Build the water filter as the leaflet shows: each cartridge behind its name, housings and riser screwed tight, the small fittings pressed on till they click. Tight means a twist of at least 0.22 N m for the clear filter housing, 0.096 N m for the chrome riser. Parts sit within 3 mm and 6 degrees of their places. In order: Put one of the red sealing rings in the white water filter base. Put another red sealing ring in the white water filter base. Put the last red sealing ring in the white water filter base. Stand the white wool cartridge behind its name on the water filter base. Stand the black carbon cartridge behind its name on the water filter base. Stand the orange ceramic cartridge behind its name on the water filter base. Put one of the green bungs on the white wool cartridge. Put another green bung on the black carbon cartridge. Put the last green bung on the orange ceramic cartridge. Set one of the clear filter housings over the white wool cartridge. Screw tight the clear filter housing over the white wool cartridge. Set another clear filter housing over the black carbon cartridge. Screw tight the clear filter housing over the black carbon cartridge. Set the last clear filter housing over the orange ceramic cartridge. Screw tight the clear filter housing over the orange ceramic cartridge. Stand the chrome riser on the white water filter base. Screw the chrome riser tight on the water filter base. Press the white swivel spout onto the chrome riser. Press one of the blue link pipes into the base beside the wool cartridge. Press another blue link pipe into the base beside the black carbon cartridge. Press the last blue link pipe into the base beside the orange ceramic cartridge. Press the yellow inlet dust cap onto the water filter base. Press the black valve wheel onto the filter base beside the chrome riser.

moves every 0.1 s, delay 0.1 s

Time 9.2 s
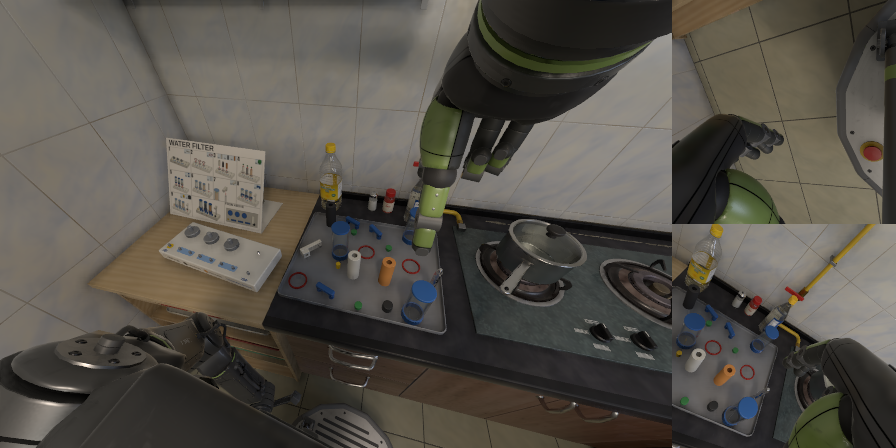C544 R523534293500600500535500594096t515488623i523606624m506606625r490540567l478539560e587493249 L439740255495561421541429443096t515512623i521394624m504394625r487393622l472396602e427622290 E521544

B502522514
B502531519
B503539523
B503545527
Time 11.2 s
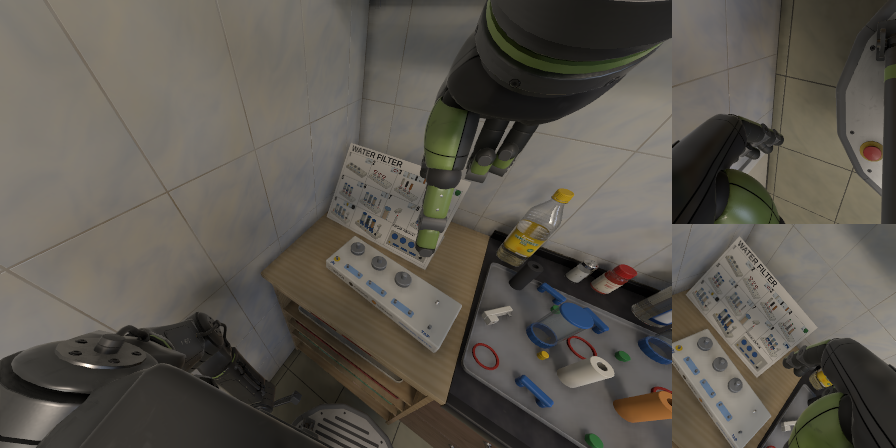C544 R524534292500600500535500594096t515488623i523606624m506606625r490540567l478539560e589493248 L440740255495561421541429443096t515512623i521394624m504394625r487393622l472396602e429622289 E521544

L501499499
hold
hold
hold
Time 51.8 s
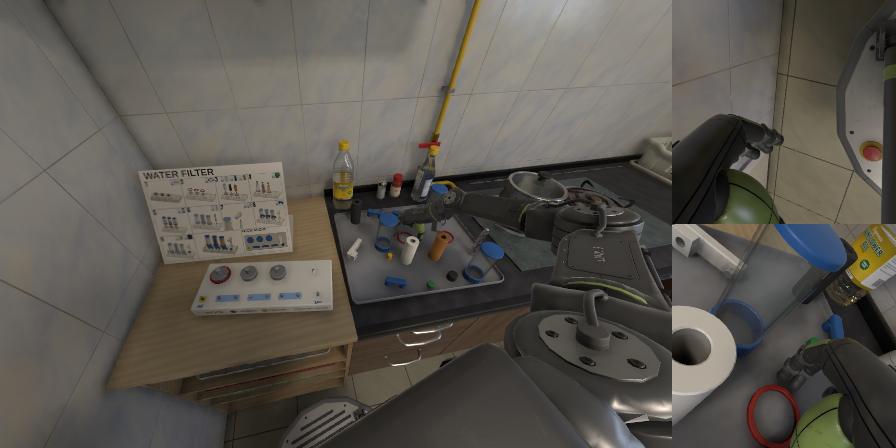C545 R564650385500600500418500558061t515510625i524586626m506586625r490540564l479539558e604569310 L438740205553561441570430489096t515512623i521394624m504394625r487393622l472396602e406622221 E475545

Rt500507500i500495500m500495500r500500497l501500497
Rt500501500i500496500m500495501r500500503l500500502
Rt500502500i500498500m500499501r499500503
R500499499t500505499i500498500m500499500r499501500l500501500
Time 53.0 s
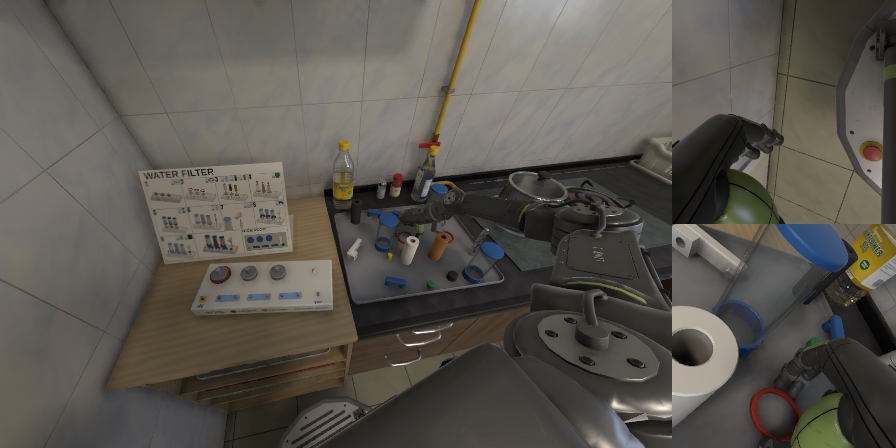C545 R564651385500600500418499558044t515518624i524577625m506578625r490541560l479540554e604569310 L438740205553561441570430489096t515512623i521394624m504394625r487393622l472396602e406622221 E475545

Ri500499500m500499500r500500503
R500501499t500501500r500500502l500500502
Rr500500502
Rl501500501
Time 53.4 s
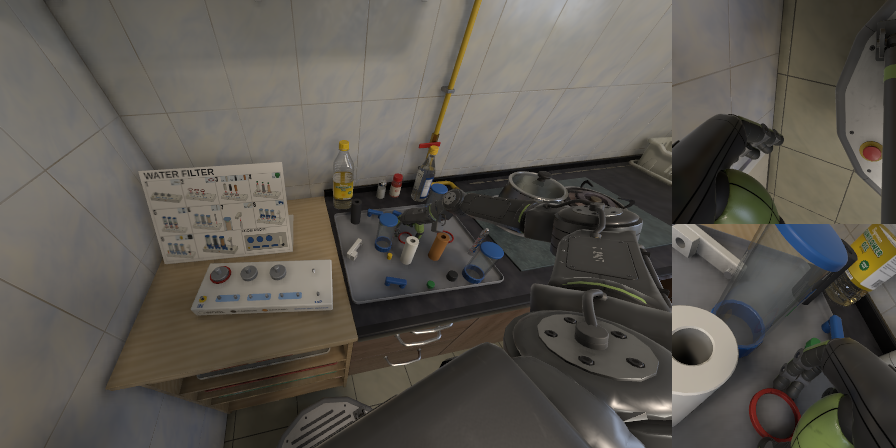C545 R564651385499600501418499558045t515517624i524577625m506578625r490541564l478540557e604569310 L438740205553561441570429489096t515512623i521394624m504394625r487393622l472396602e406622221 E475545

R500497499500500500500
R500489499499500499500
R500478499
R499465499
R499454499
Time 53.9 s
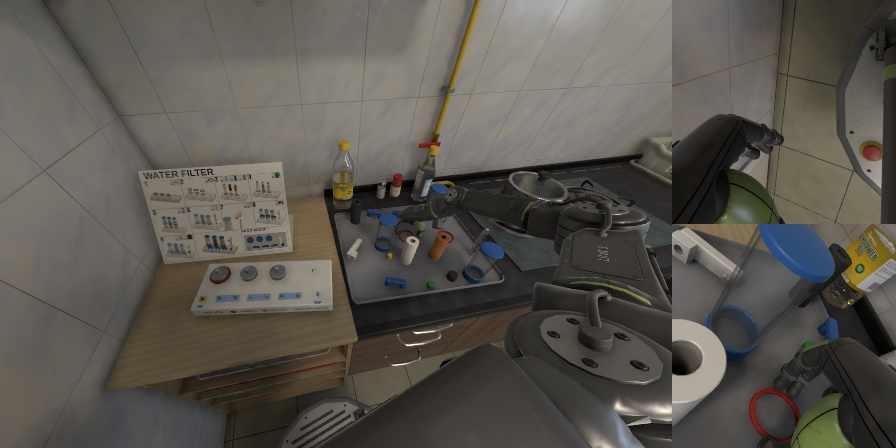C545 R564645384500600500418501558045t515517624i524577626m506578625r490541564l479539558e606565308 L438740204553561441570429489096t515512623i521394624m504394625r487393622l472396602e406622221 E475545

R499448500
R499445500
R496445500500499501500
R493447498500498501500
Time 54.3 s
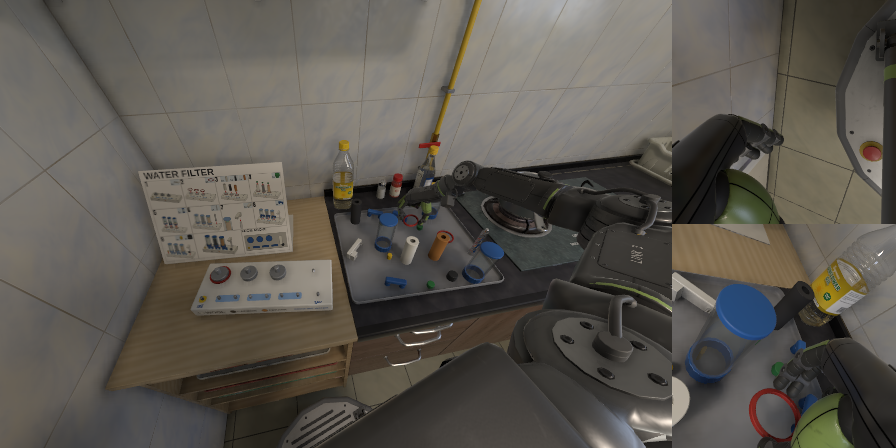C545 R564626385501600500418500558045t515517624i524577626m506578625r490541564l479539558e609561305 L438740205553561441570430489096t515512623i521394624m504394625r487393622l472396602e406622221 E475545

R485454495499496500500
R476463491499495500500
R464476488500494500500t500498500i500502500m500501500
R456487485500494500500t500496500i500503500m500502500r500500502l500500502
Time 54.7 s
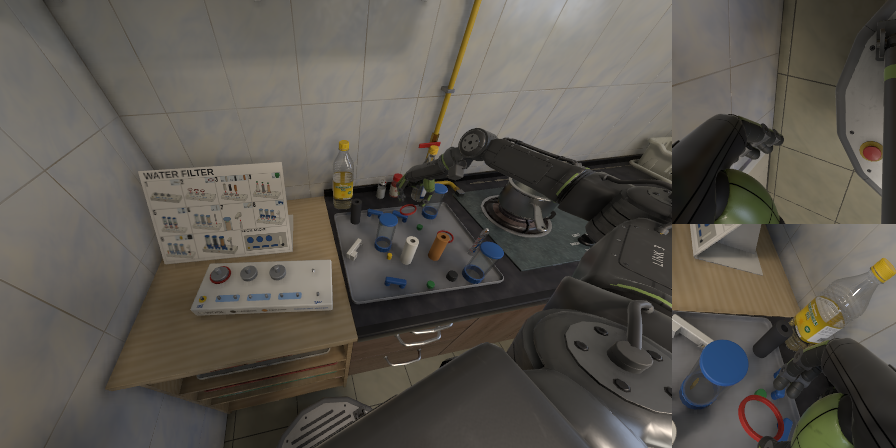C545 R558607383500600500415500553044t515518624i524576626m506577625r490541564l479539558e609557305 L438740205553561441570430489096t515512623i521394624m504394625r487393622l472396602e406622221 E475545

R453498483500494500500e492498511
R469502488
hold
hold
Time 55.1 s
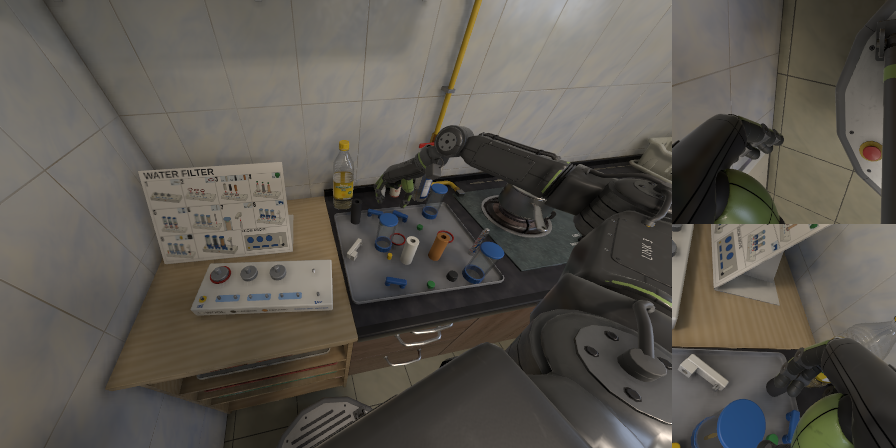C545 R541605377501600500412500547050t515515624i524579626m506579625r490541566l479539560e607557308 L439740205553561441570429489096t515512623i521394624m504394625r487393622l472396602e406622221 E475545

hold
R500503509500501500500t500492500i500508500m500508500
R500508521500502500500t500489500i500511500m500511500
R503514531500504500500
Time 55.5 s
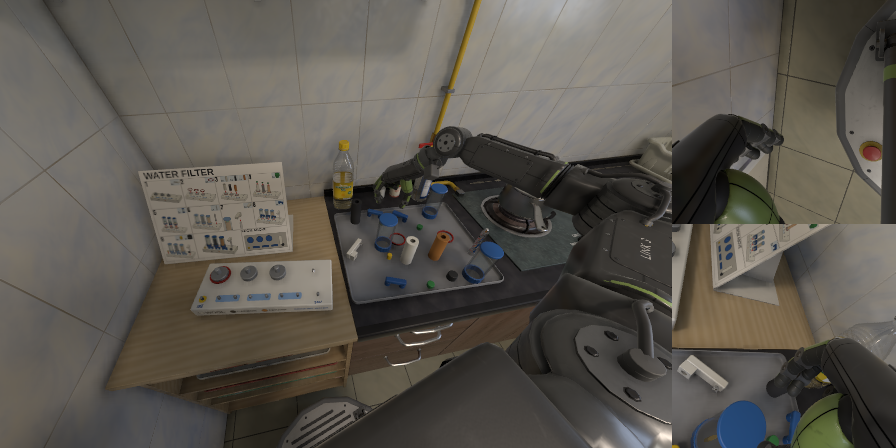C545 R541606381500600500412500548059t515510624i524584626m506584626r490541566l479539560e604558311 L438740205553561441570430489096t515512623i521394624m504394625r487393622l472396602e406622221 E475545

R507519535501507499500
R511520527501509499500
R514519515501510500500
R519518497501511500500
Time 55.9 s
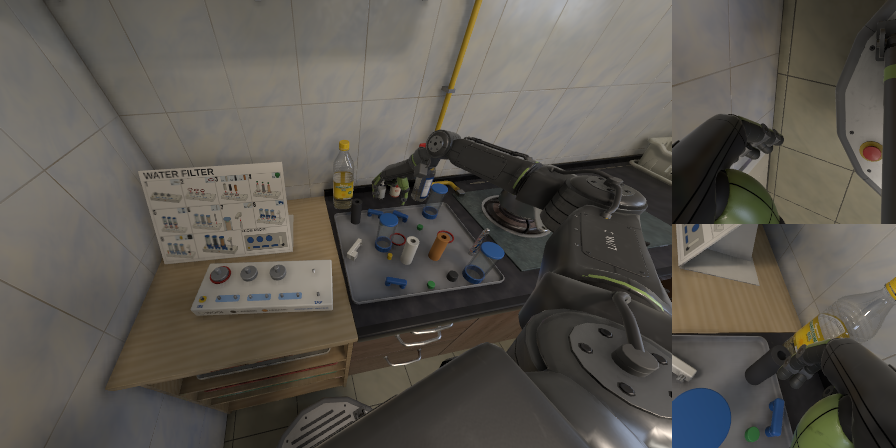C545 R545614393500600499418501557072t515504624i524590626m506590625r490541566l479539560e600561315 L438740204553561441570429489096t515512623i521394624m504394625r487393622l472396602e406622220 E475545

R522519482501511500500
R522526475501511500500
R520537475500511500500
R513544481500510500500
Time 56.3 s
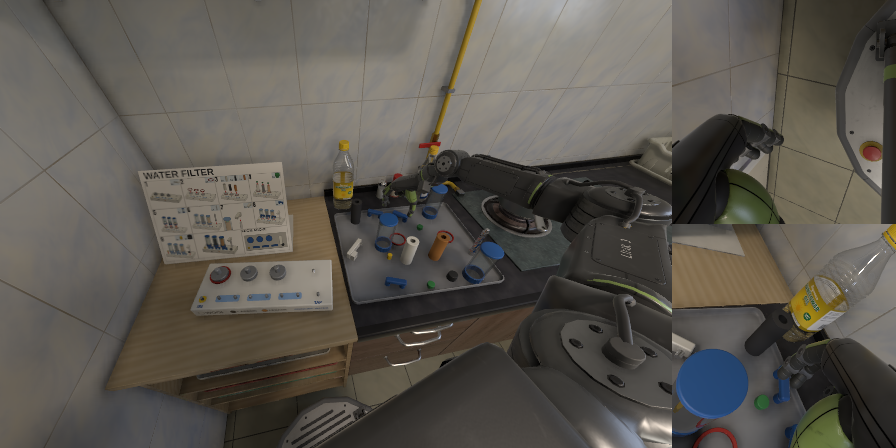C545 R554625387500600500428500570072t515504624i524590626m506590625r490541566l479539560e608561307 L438740205553561441570430489096t515512623i521394624m504394625r487393622l472396602e406622221 E475545

R508545488500508500500
R503537494500505500500
R501527497e495505505
R500513498501501500500
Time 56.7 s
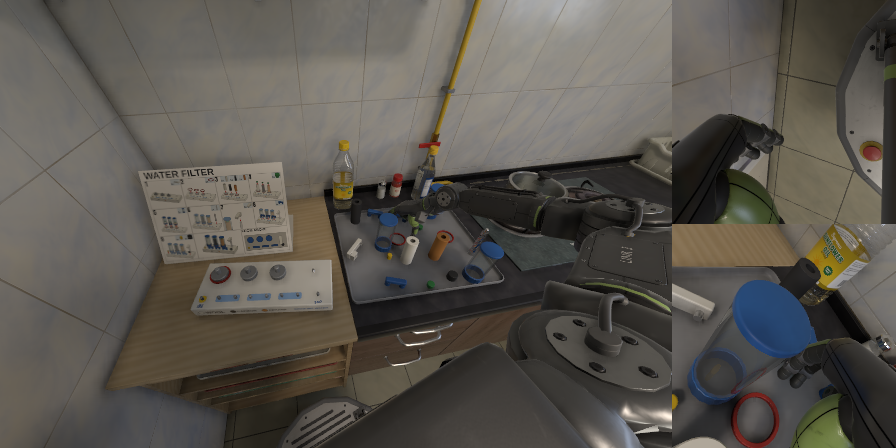C545 R557641383500600500436500577072t515504624i524590626m506590625r490541566l479539560e608564306 L438740205553561441570430489096t515512623i521394624m504394625r487393622l472396602e406622221 E475545

R500502499
hold
hold
R500499499
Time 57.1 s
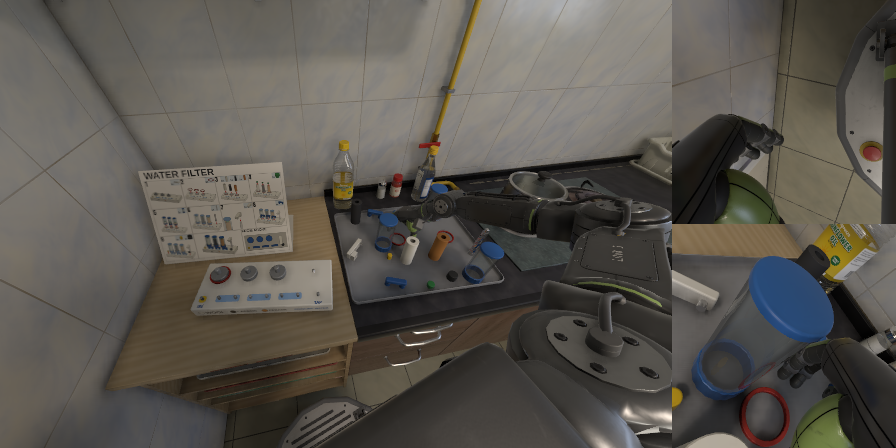C545 R557645383500600500436500577072t515504624i524590626m506590625r490541566l479539560e607564307 L438740205553561441570430489096t515512623i521394624m504394625r487393622l472396602e406622221 E475545

R499501500
R497502501
R497502501
R497502501
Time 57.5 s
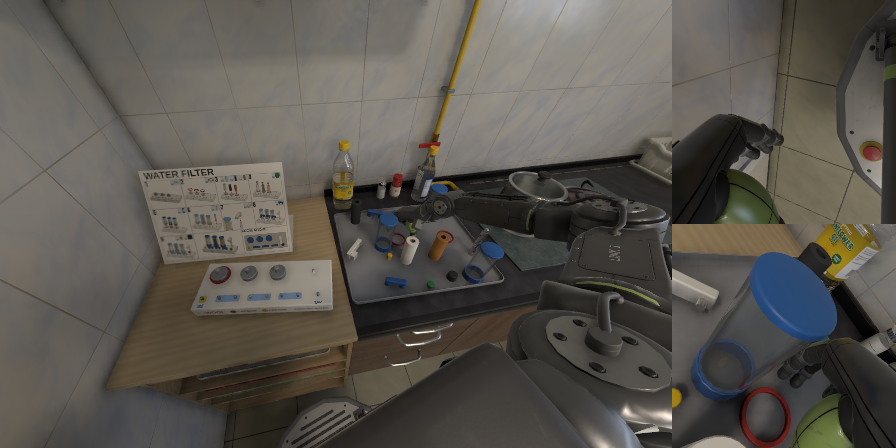C545 R557647383500600500436500577072t515504624i524590626m506590625r490541566l479539560e606565308 L438740205553561441570430489096t515512623i521394624m504394625r487393622l472396602e406622221 E475545

R498503500
R499504499500500499500
R500504499
R500503499
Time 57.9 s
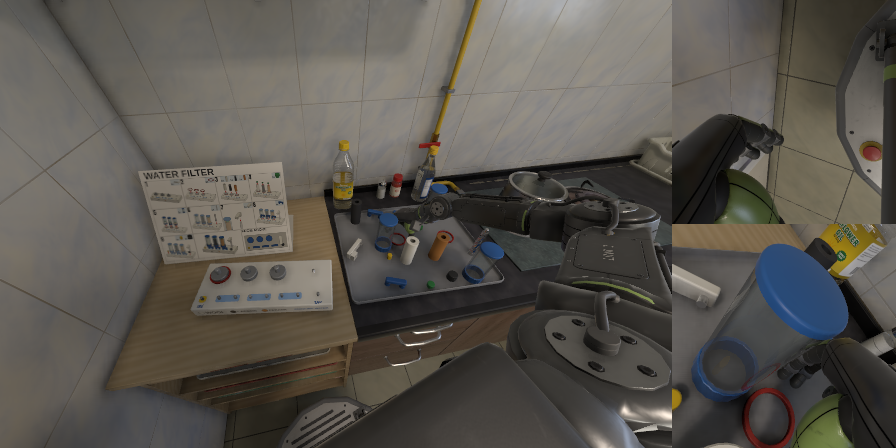C545 R556649384501600500436500577072t515504624i524590626m506590625r490541566l479539560e605566309 L438740205553561441570430489096t515512623i521394624m504394625r487393622l472396602e406622221 E475545

R499503499
R499503499
R499503498
R500503498
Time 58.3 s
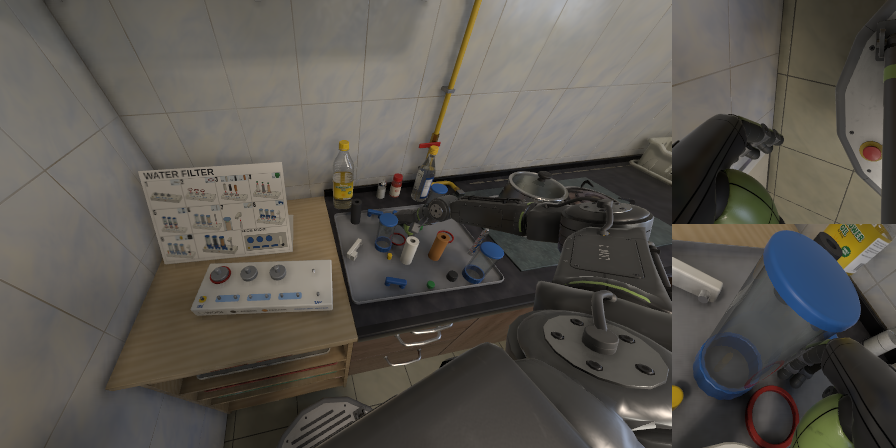C545 R556651384500600500436500577072t515504624i524590626m506590625r490541566l479539560e605567309 L438740205553561441570430489096t515512623i521394624m504394625r487393622l472396602e406622221 E475545

hold
R500498499
hold
hold
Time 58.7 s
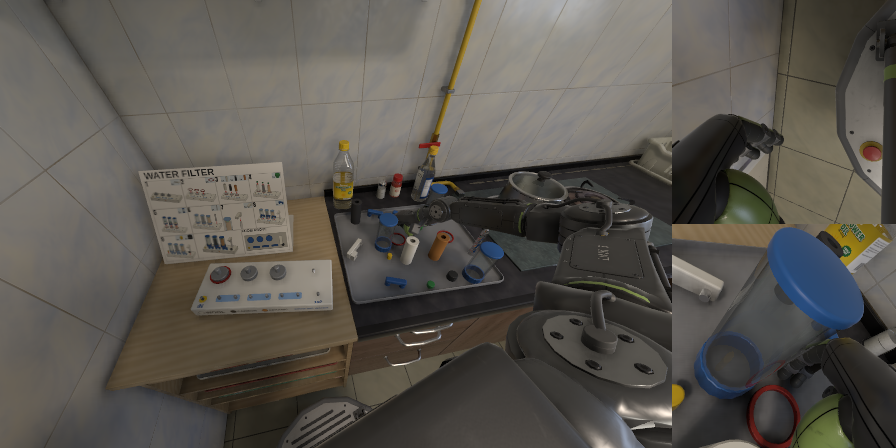C545 R556651384500600500436500577072t515504624i524590626m506590625r490541566l479539560e605567309 L438740205553561441570430489096t515512623i521394624m504394625r487393622l472396602e406622221 E475545

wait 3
Rt500507500i500492500m500492500
Ri500489500m500489500
R499499498t500506500i500496500m500495500
Rt500505500i500496500m500496500
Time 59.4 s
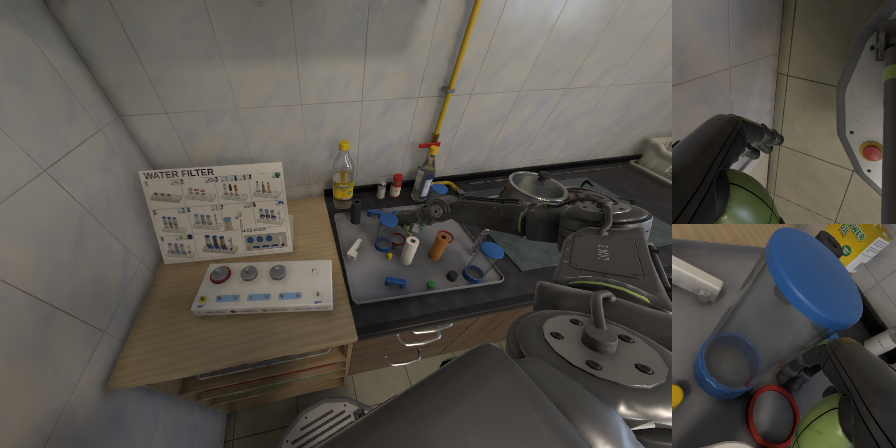C545 R556651384500600500436500577060t515509624i524583626m506583625r490541566l479539560e605567309 L438740205553561441570430489096t515512623i521394624m504394625r487393622l472396602e406622221 E475545

Rt500502500i500499500m500499500
Rt500506500i500496499m500496499r500500498l500500498
Rt501506500r500500497
R500499499t501507500i500496500m500496500l501500497
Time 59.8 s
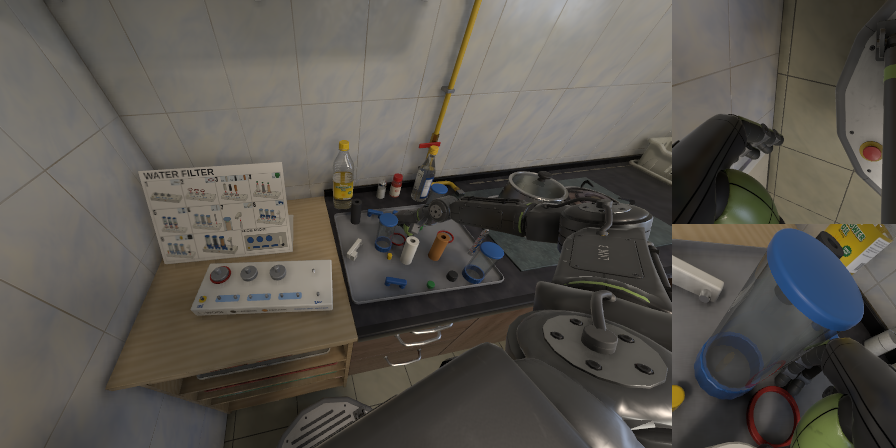C545 R556651383500600500436500577052t515513624i524580625m506580625r490541565l479539559e605567309 L438740205553561441570430489096t515512623i521394624m504394625r487393622l472396602e406622221 E475545

R500500499t500507500i500496500m500496500r500500497
Ri500496500m500496500r500500497l501500498
Rt500504500i500496500r500500497l500500498
R500501499t500502500m500497500r500500497l500500498
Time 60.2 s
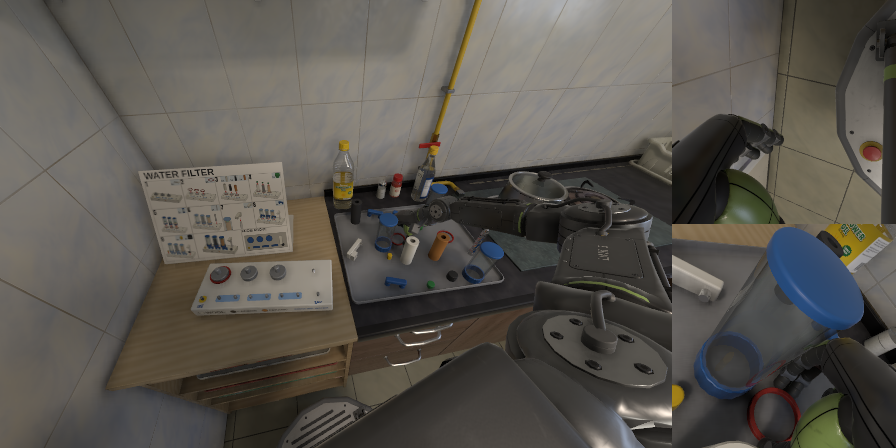C545 R556651384500600500436500577044t515518625i524577625m506577625r490541562l479539556e605567309 L438740205553561441570430489096t515512623i521394624m504394625r487393622l472396602e406622221 E475545

Rt500501500r499501498l500501499
R500501498t499499500i500499500m500499500r499500501l500500501
Rr500500503l500500502
Rr500500503l500499503
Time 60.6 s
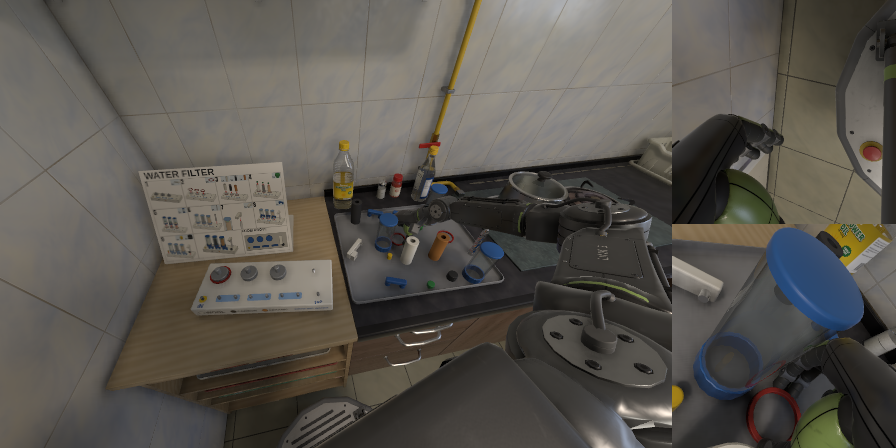C545 R556651384500600500436500577044t515517625i524576625m506576625r490541560l479540555e605567309 L438740205553561441570429489096t515512623i521394624m504394625r487393622l472396602e406622221 E475545

Rt501501500r500500503
hold
hold
R500493499
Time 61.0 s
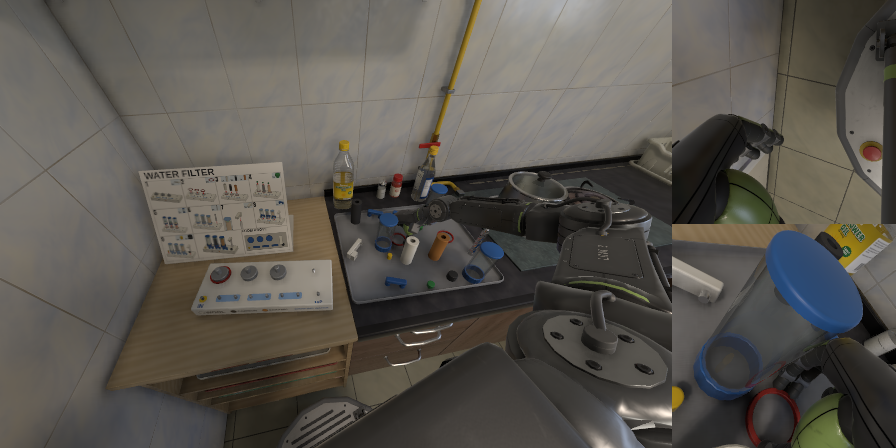C545 R556650384501600500436500577046t514515624i524576625m506576625r490541564l478539558e605567310 L438740205553561441570429489096t515512623i521394624m504394625r487393622l472396602e406622221 E475545

R501485500
R504477505500500501500t501500500i499502500m500502500
R508472511t500501500i499499500m500499500
R513468519t500498500i500504500m500503500r500500502l500500502
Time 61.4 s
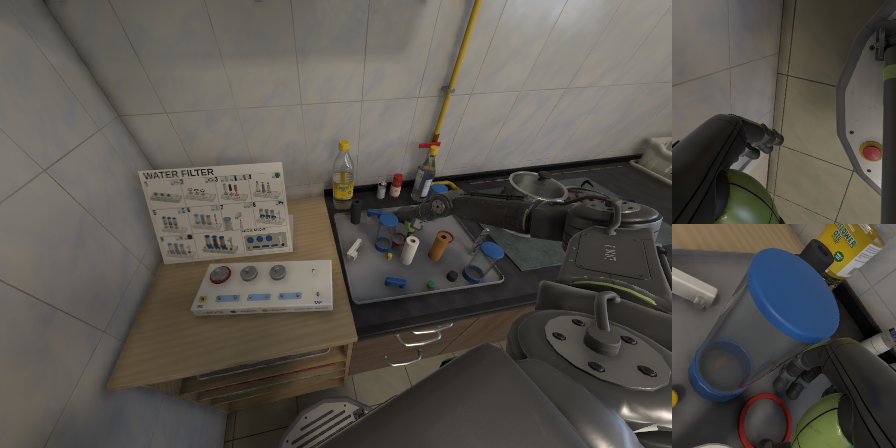C545 R558644385500600500436500577046t515516625i524576625m506577625r490541564l478539558e606565308 L438740205553561441570429489096t515512623i521394624m504394625r487393622l472396602e406622221 E475545

R517468525i500503500m500503500
R511479518
R504492505
R500498499l501500500
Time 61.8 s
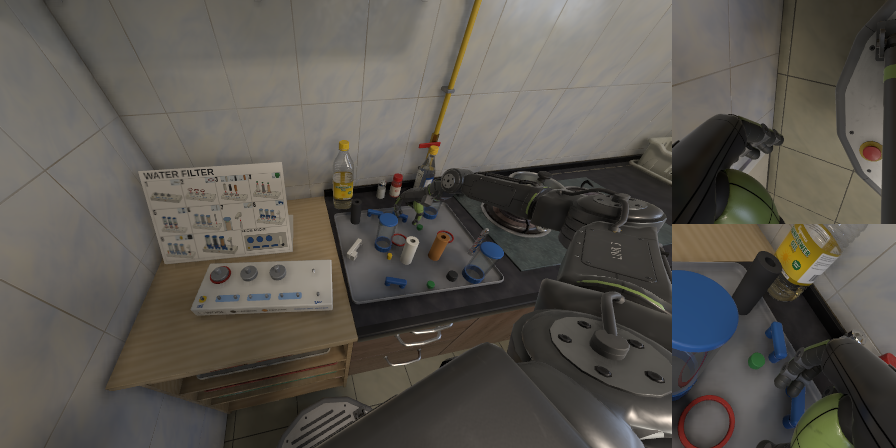C545 R563634393500600499436500577050t515515625i523579625m506579625r490541566l478539560e605564310 L438740204553561441570430489096t515512623i521394624m504394625r487393622l472396602e406622221 E475545

hold
Rt500498500i500502500m500502500
R497503494t500489500i500511500m500511500
R494509488
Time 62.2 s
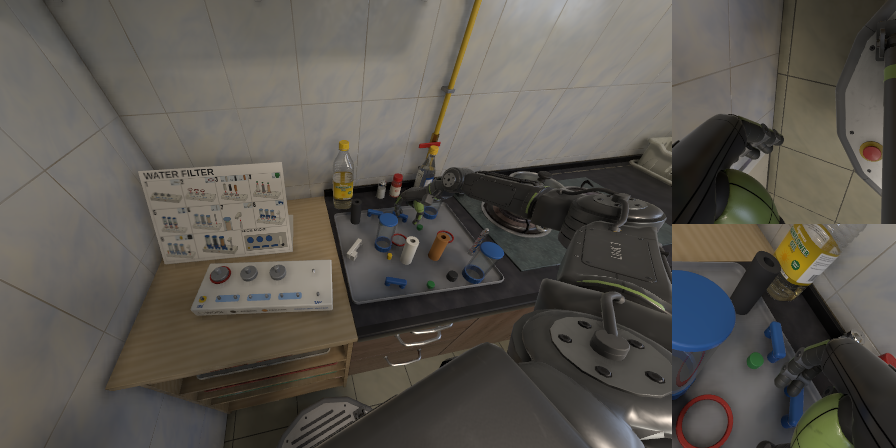C545 R563634393500600500436500577051t515514625i523580625m506580625r490541566l479539560e605564310 L438740205553561441570430489096t515512623i521394624m504394625r487393622l472396602e406622221 E475545

R491515482
R489518478
R489518479
R491514483
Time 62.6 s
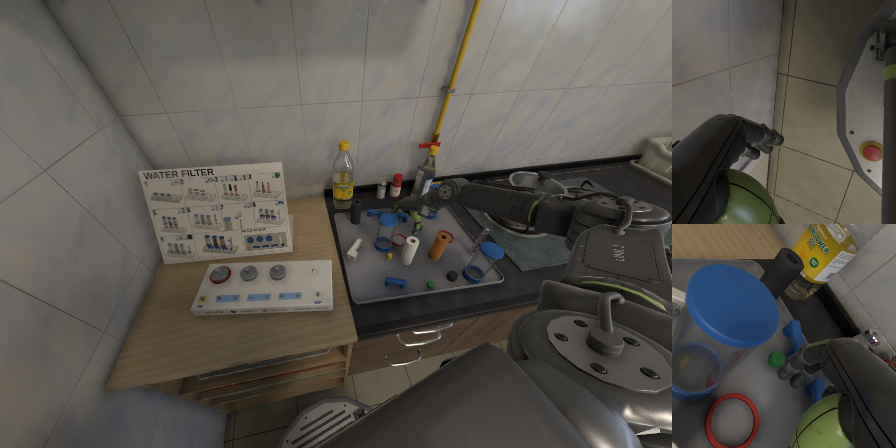C545 R560640387500600500436500577072t515504625i523590625m506590625r490541566l479539560e607564307 L438740204553561441570430489096t515512623i521394624m504394625r487393622l472396602e406622221 E475545

R495508490
R498502495
hold
hold
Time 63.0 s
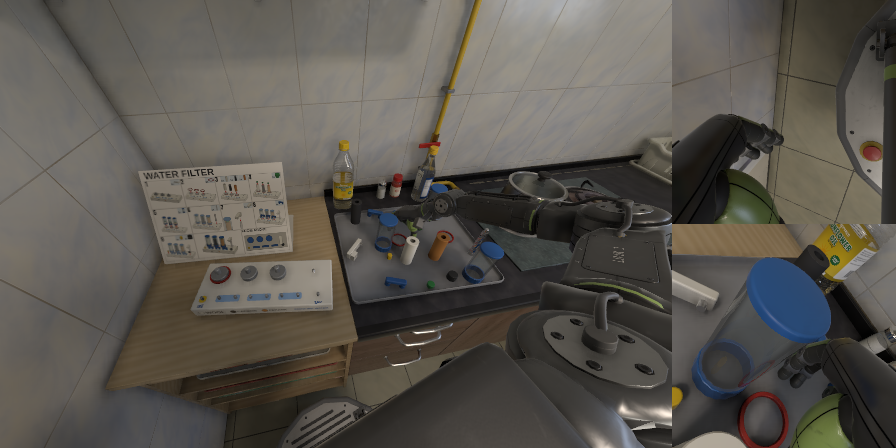C545 R557645382500600500436500577072t515503625i523590625m506590625r490541566l479539560e607565307 L438740205553561441570430489096t515512623i521394624m504394625r487393622l472396602e406622221 E475545

hold
R500500499
R500502499501500500500
R500504499
R499504500
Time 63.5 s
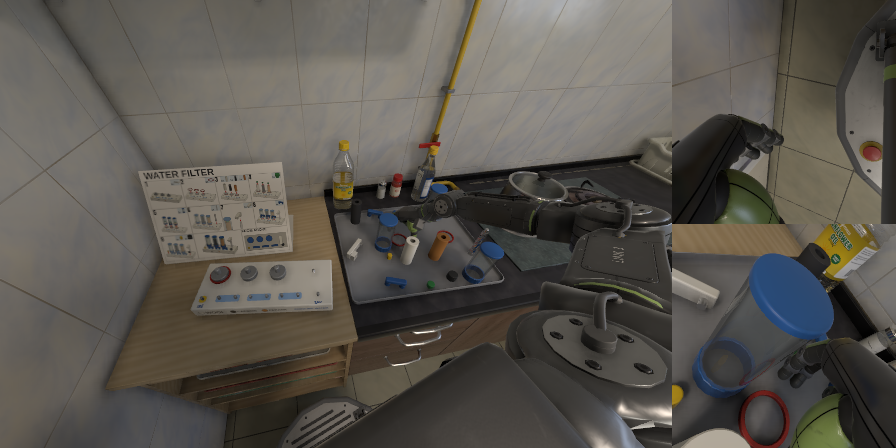C545 R558646382500600500436500577072t515503625i523590625m506590625r490541566l479539560e607565307 L438740205553561441570430489096t515512623i521394624m504394625r487393622l472396602e406622221 E475545

R499504500
R499503499
R500503498
R500504499
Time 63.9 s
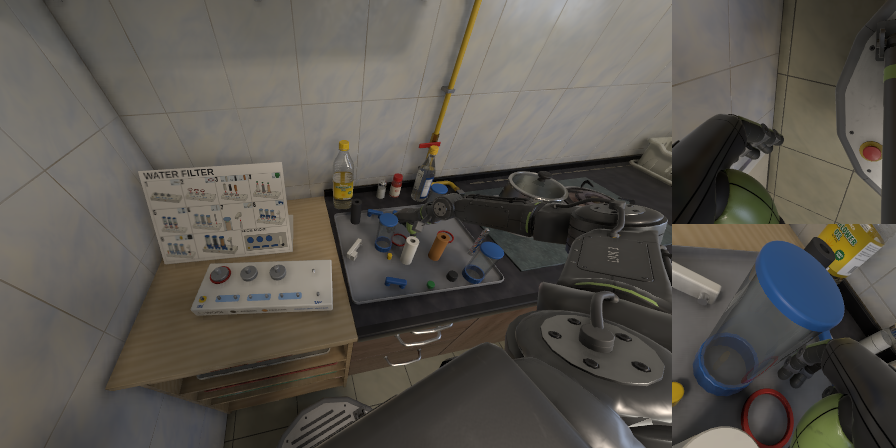C545 R558648383500600500436500577072t515503625i523590625m506590625r490541566l479539560e607566307 L438740205553561441570430489096t515512623i521394624m504394625r487393622l472396602e406622221 E475545

R499504499
R499504499
R500503499
R500503499
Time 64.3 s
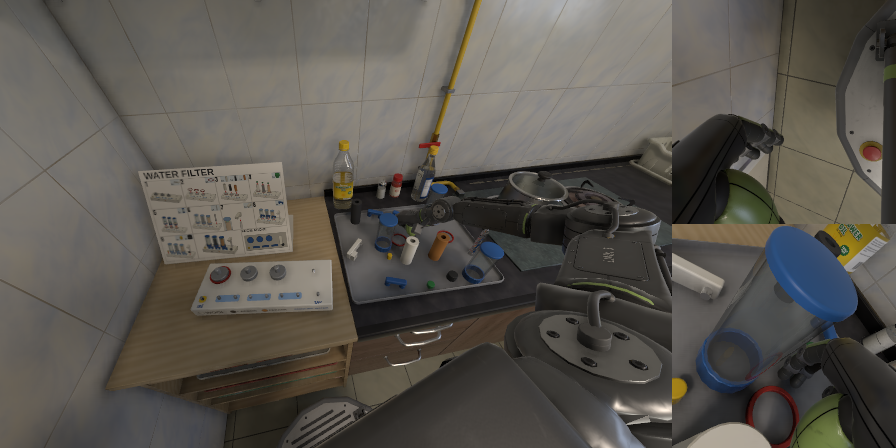C545 R558650383500600500436500577072t515503625i523590625m506590625r490541566l479539560e606567308 L438740205553561441570430489096t515512623i521394624m504394625r487393622l472396602e406622221 E475545

R499502499
R500498499
R500498498
hold
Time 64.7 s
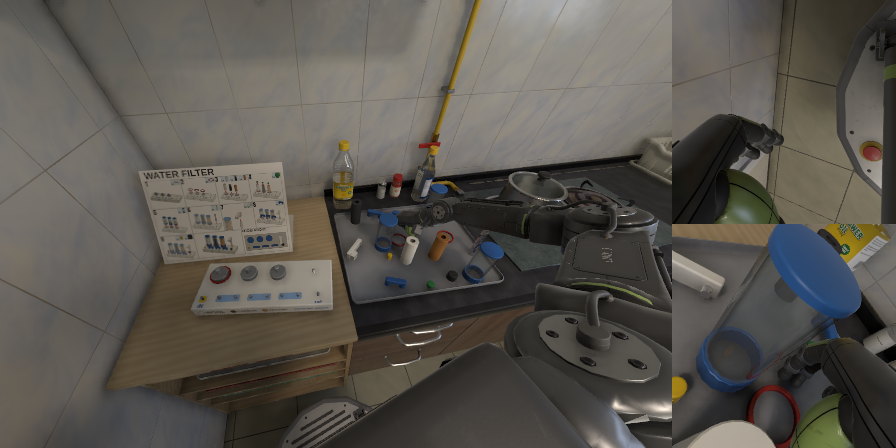C545 R558651383500600501436499577072t515503625i523590625m506590625r490541566l479539560e606567308 L438740205553561441570430489096t515512623i521394624m504394625r487393622l472396602e406622221 E475545

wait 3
Rt500503500i500496500m500497500
Ri500499500m500496500
Rt500505500i500497500m500497500r500500499l500500499
Rt500509500i500495500m500496500r500500497l500500497
Rt500509500m500496500l501500497
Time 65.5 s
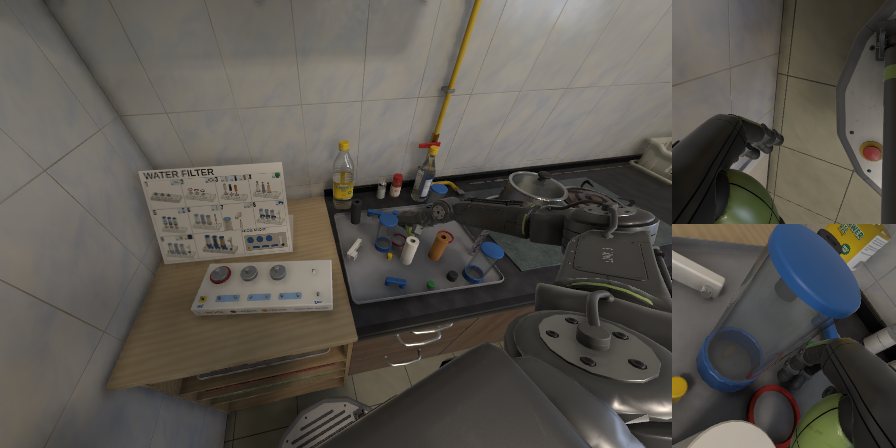C545 R558651383500600500436500577065t515508625i523587625m506587625r490541565l479539559e606567308 L438740205553561441570430489096t515512623i521394624m504394625r487393622l472396602e406622221 E475545

Rt500508500i500495500m500495500r500500497l501501497
Rt500507499i500494500m500494499r500500497l501501497
Rt500505500
R499500499t500505500i500494500m500495500r500500497l500500498
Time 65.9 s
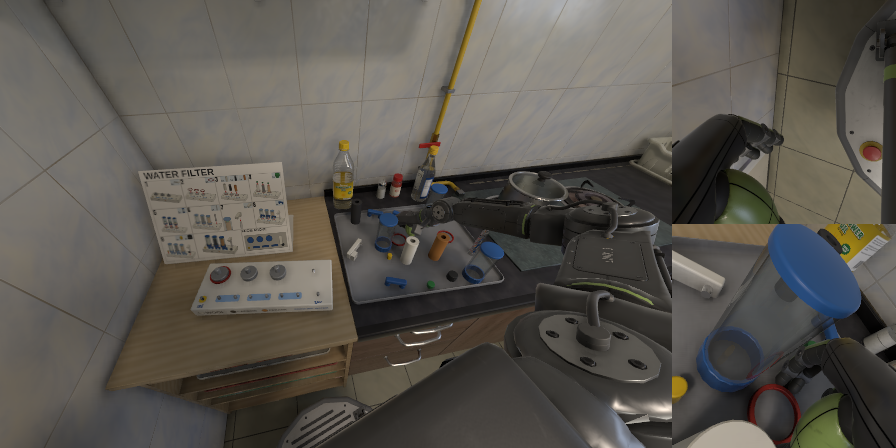C545 R558651383500600500436500577051t515516624i524581625m506581625r490541561l479540555e606567308 L438740205553561441570430489096t515512623i521394624m504394625r487393622l472396602e406622221 E475545

Rt500506499i500495499m500496500
R500501498t500504499r500501498l500501498
Rt500499500i500499500m500500501r500501500l500501500
Rr500500502l500500502
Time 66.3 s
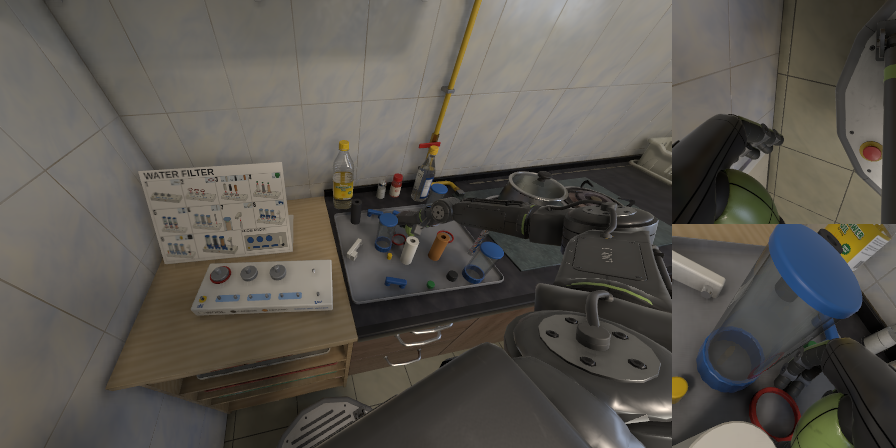C545 R558651383500600500436500577044t515518624i524577625m506578625r490541559l479541553e606567308 L438740205553561441570430489096t515512623i521394624m504394625r487393622l472396602e406622221 E475545

Rr500500504l500499504
Ri500499500m500499500
Rr500500503l500499503
hold
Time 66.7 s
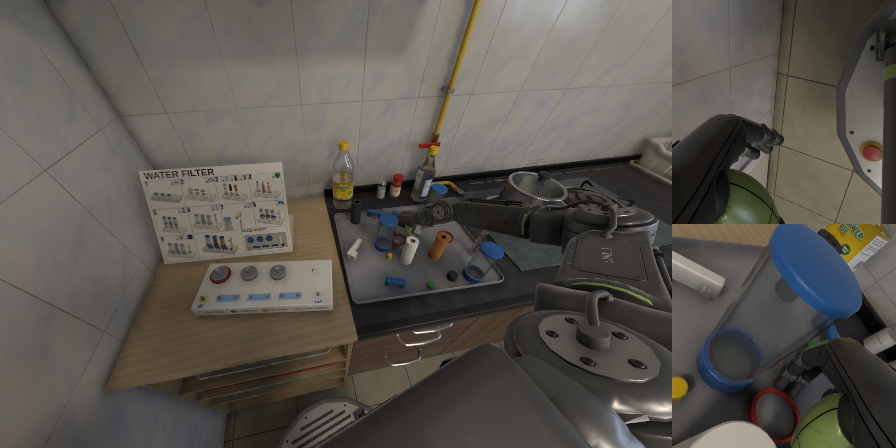C545 R558651383500600501436499577046t515517624i524577625m506577625r490541563l478539557e606567308 L438740205553561441570430489096t515512623i521394624m504394625r487393622l472396602e406622221 E475545

R500498499
R500493499
R500486499t500501500
R502478504
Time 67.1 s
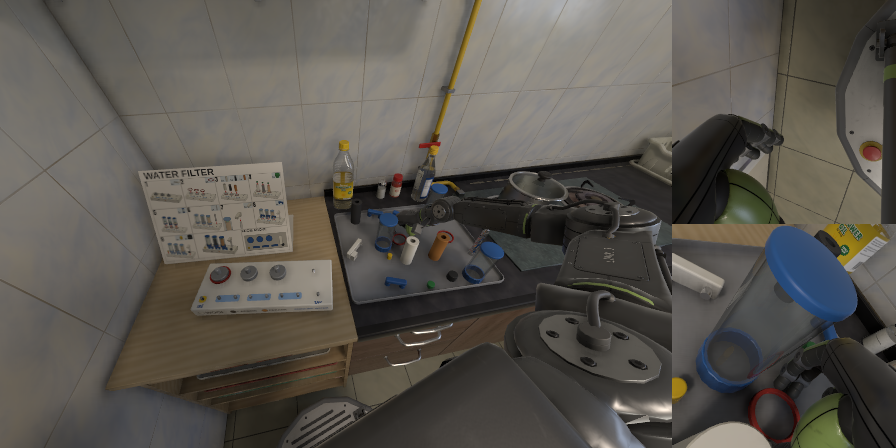C545 R558648383500600500436500577046t515516624i524577625m506577625r490541564l478539558e607566307 L438740204553561441570429489096t515512623i521394624m504394625r487393622l472396602e406622221 E475545

R506472510
R512469518
R518467526
R519469528
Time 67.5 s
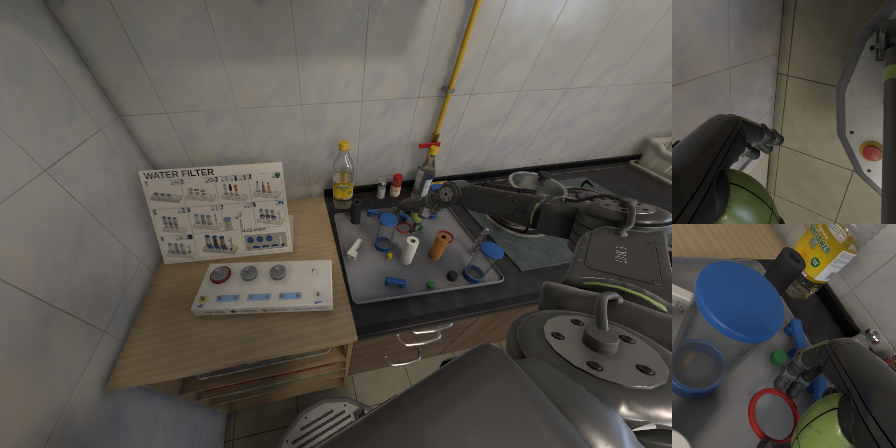C545 R562638389500600501436500577046t515516624i524577625m506577625r490541564l478539558e607565307 L438740205553561441570430489096t515512623i521394624m504394625r487393622l472396602e406622221 E475545

R518473527
R515479522
R511483516
R506490509
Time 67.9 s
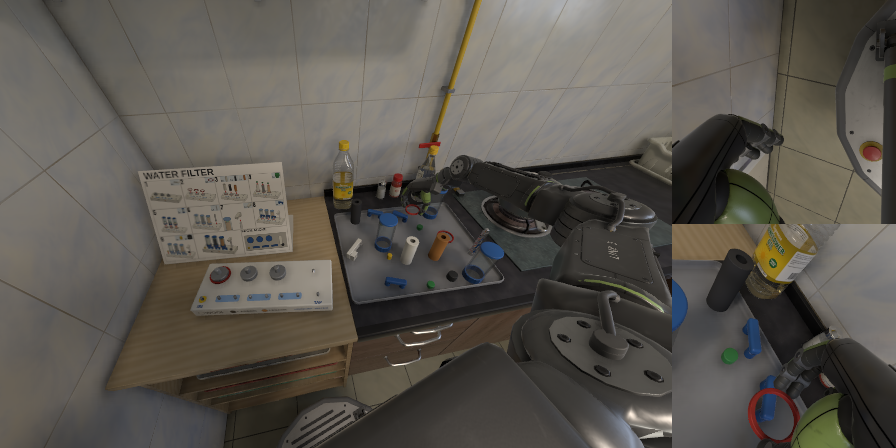C545 R570627400500600500436500577046t515516624i524577625m506577625r490541564l478539558e603564312 L438740204553561441570429489096t515512623i521394624m504394625r487393622l472396602e406622221 E475545

hold
R500498499
hold
hold
B501504492
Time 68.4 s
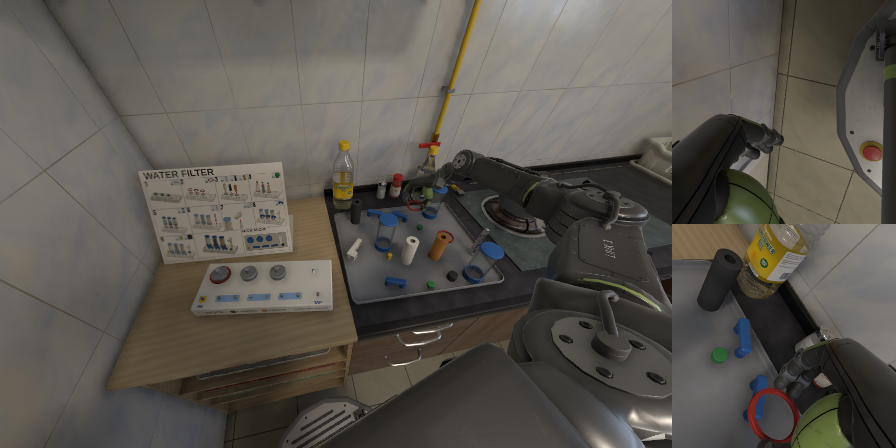C545 R570626401500600500436500577046t515516624i524577625m506577625r490541564l478539558e602564312 L438740204553561441570430489096t515512623i521394624m504394625r487393622l472396602e406622221 E475545

B504513476
B507521460
B508523456
B506518465
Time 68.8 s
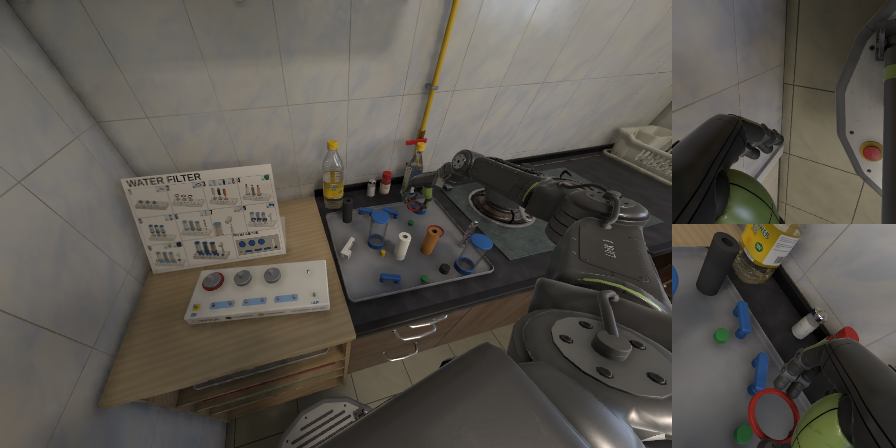C545 R570626401500600501436500577046t515516624i524577625m506577625r490541564l478539558e602564312 L438740204553561441570429489096t515512623i521394624m504394625r487393622l472396602e406622221 E475545

B503509482
hold
hold
hold
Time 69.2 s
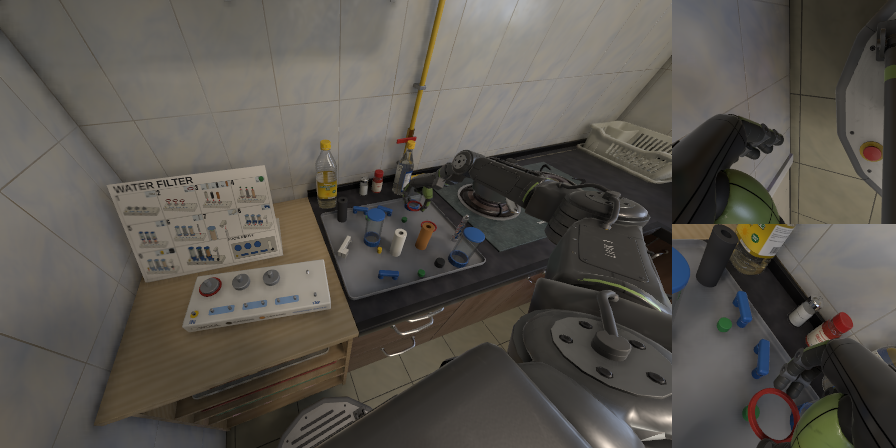C545 R571626401500600501436500577046t515516624i524577625m506577625r490541564l478539558e603565312 L439740205553561441570429489096t515512623i521394624m504394625r487393622l472396602e407622221 E475545

hold
hold
hold
hold
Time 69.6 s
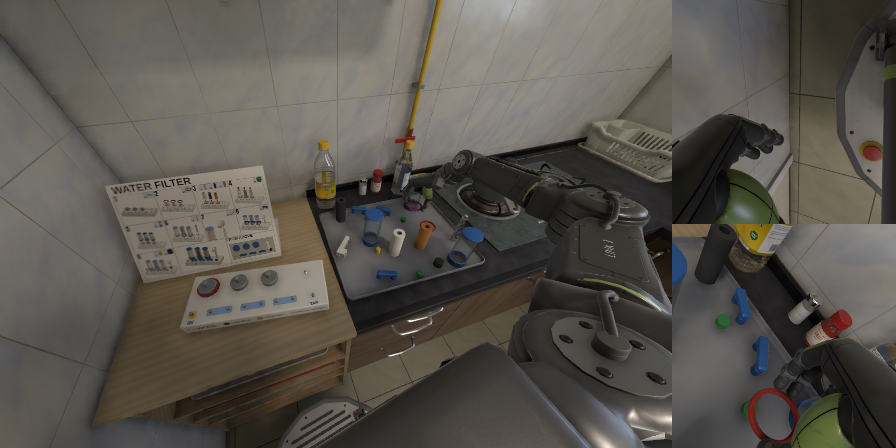C545 R570626401500600501436500577046t515516624i524577625m506577625r490541564l478539558e602564312 L438740204553561441570429489096t515512623i521394624m504394625r487393622l472396602e406622221 E475545

hold
R500486499
R497471498500499500500
R494457496500498500500
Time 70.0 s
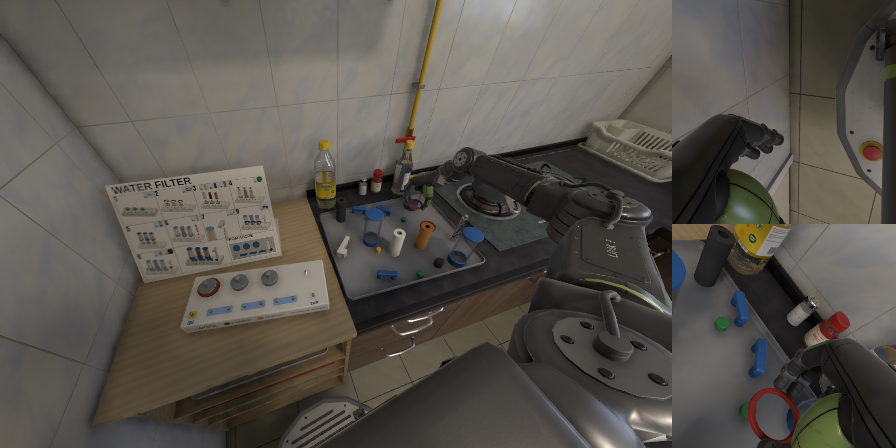C545 R570623401500600500436499577046t515516624i524577625m506577625r490541564l478539558e602564312 L438740204553561441570430489096t515512623i521394624m504394625r487393622l472396602e406622221 E475545

R489451494500497500500 L499500499
R482449491500496500500
R473454486500496500500
R463464481500495500500
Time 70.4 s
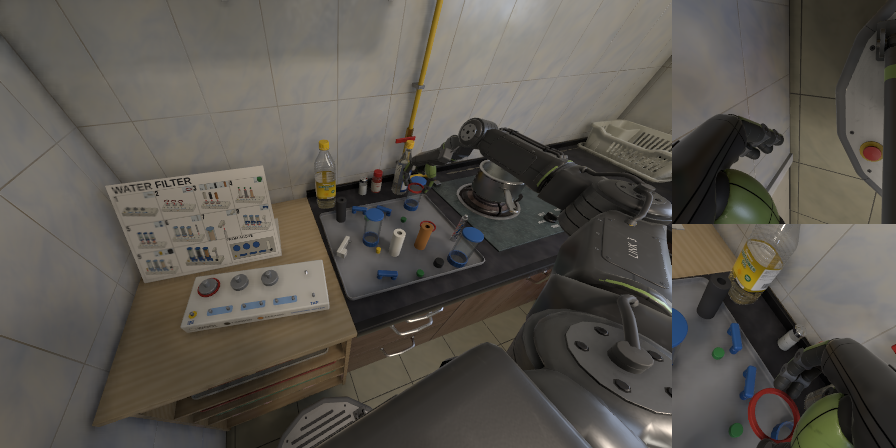C545 R563601397500600501432499573046t515516624i524577625m506577625r490541564l478539558e604558311 L438740204553561441570429489096t515512623i521394624m504394625r487393622l472396602e406622221 E475545

R456476478500495500500
R451489475499495500500
R450498474499495500500e496497505
R450507474500496500500
